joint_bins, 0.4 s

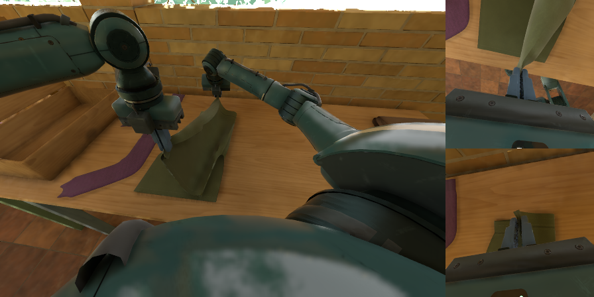R joints 71 36 -59 69 39 -84 57, 670 -345 132, 47 -31 -83, -53 -85 1, 8. L joints 104 9 -87 96 104 -93 51, 378 -42 216, 0 -1 -100, -61 -79 0, 3. Torso joints 351. Base. Head -30 48. Camera 98 -39 477, 58 -34 -74, -50 -87 0

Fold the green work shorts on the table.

128 129 128 129 128 127 128 16 129 127 128 128 129 128 129 0 128 128 128 128 128 128
